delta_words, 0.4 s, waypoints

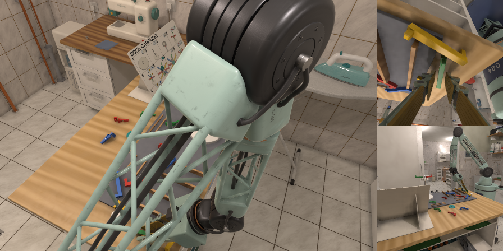R -108 854 338, -67 74 11, -17 -1 -99, 29. Base. Camera 1726, 2 72 70, 100 -3 0

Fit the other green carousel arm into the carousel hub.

R away 1 tipaway 0 close 29 B500500500
